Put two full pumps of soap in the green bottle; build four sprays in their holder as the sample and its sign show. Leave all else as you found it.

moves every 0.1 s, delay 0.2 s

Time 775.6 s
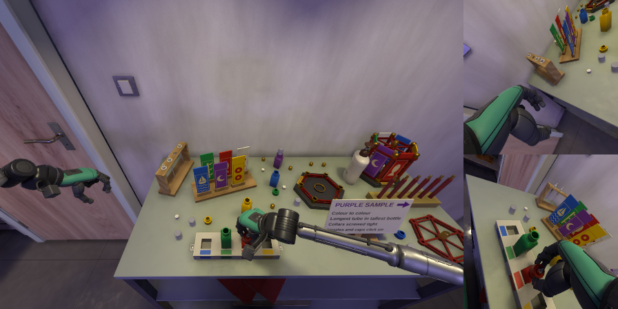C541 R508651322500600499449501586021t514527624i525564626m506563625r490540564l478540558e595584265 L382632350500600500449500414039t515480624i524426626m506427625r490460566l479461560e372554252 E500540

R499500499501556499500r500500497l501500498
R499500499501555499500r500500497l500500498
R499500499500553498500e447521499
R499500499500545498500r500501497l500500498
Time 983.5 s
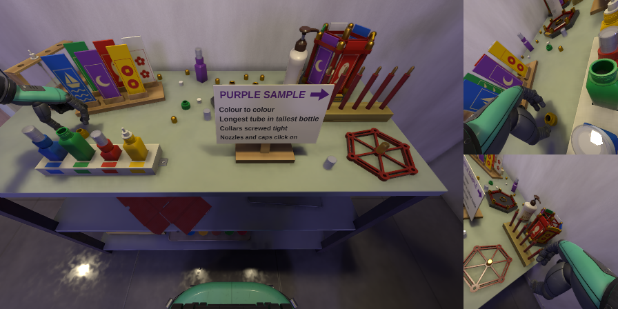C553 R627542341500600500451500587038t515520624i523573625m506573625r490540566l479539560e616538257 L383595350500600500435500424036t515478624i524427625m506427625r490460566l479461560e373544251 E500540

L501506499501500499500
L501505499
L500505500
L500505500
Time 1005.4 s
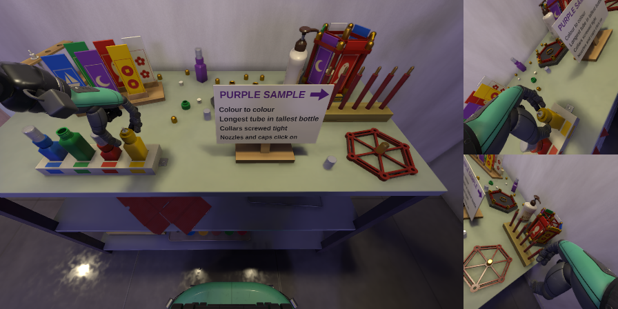C553 R627542341500600500451500587038t515520624i523573625m506573625r490540566l479539560e616538257 L436578324500600499472499404035t516478624i524428625m506428625r490459565l479460559e369538242 E500540

L500499501500455500500
L500499500500466500500
L500500499500480501500t499500500
L500500499499492501500
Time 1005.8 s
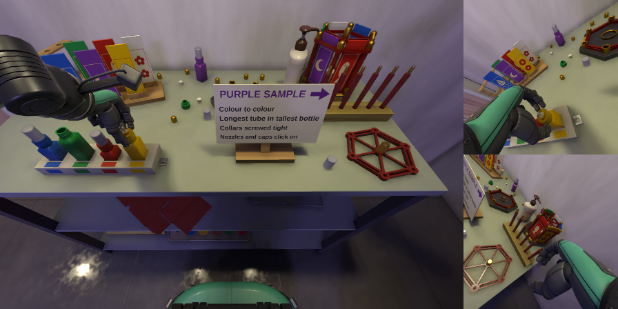C553 R627542341500600500451500587038t515520624i523573625m506573625r490540566l479539560e616538257 L436577324501600500538500408035t516478624i524428625m506428625r490460566l478461560e375544256 E500540

L500500499499498501500
hold
L500500500t500498500i500502500m500502500
L500500501t500495500i500505500m500505500
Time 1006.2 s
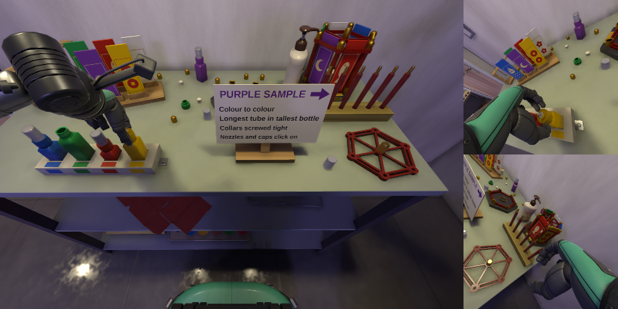C553 R627542341500600500451500587038t515520624i523573625m506573625r490540566l479539560e616538257 L436577324500600500550500413036t515478624i524428625m506428625r490460566l478461560e377545259 E500540

L501500501m500505500
L501500501499501500500t500495500i500505500m500505500
L501500500499503500500t500496500i500505500m500505500
L501500500500504500500t500499500i500505500m500505500
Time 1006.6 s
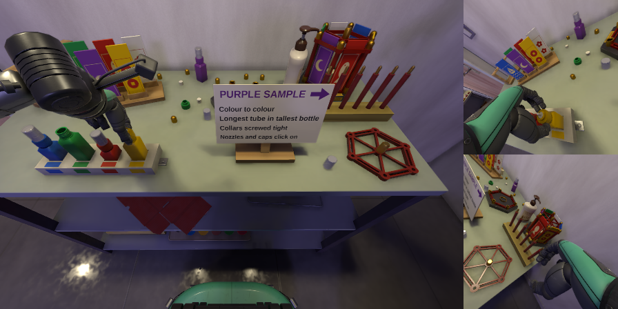C553 R627542341500600500451500587038t515520624i523573625m506573625r490540566l479539560e616538257 L437577325500600500549500413027t515474624i524432625m506432625r490460566l478461560e377545259 E500540

L500500500500505500500t500498499i500501499m500501499
L500500500500513500500t501489497i499503499m500504498r500500499l501499498
L500500499500525500500t502481495i499506498m499506497r500500497
L500500499500538500500t502479494i498509498m499509497l501500497
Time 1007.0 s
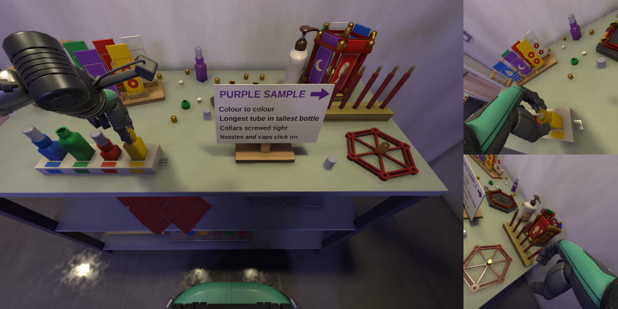C553 R627542341500600500451500587038t515520624i523573625m506573625r490540566l479539560e616538257 L437577325500600499543500410024t515474624i524435625m506435625r490460566l478461560e375544257 E500540

L499500499500547500500r500500497l501500497
L499500499500551499500i498510497m500510496r500500497
L499500499500551499500r500500497l500500498
L499499500500550499500t501481494r500500497l500500498
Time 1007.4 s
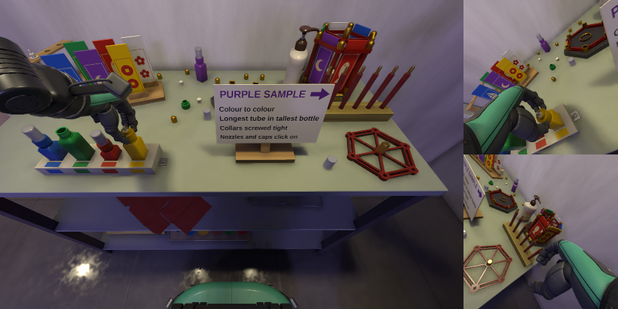C553 R627542341500600500451500587038t515520624i523573625m506573625r490540566l479539560e616538257 L437577325499600499486499401021t516471624i523435625m506435625r490460563l479461556e369538243 E500540

L499499500500550499500
L499500500500550499500i499510497m500509497r500499497l500499498
L499500500500551500500
L499500500500552500500e513515534
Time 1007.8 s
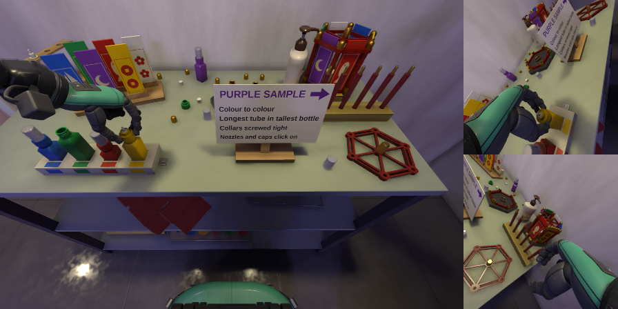C553 R627542341500600500451500587038t515520624i523573625m506573625r490540566l479539560e616538257 L436577324499600499423499436021t516471624i523435625m506436625r490460559l479461554e370538244 E500540

L500500500500552500500t500481494r500499498l500499498
L500500500500552500500
L500500500500551500500
L499500500500539500500r499498499l500499499
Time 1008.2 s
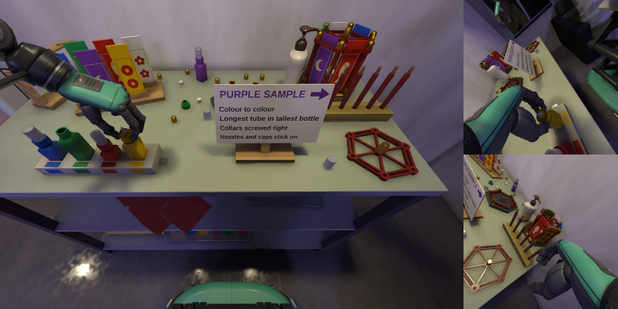C553 R627542341500600500451500587038t515520624i523573625m506573625r490540566l479539560e616538257 L436577324500600499400500507021t515471624i524435625m506436625r490459557l478459552e377545259 E500540

L500500500500523501500
L499500500500512501500
L499500500500509501500
L500500500500509501500
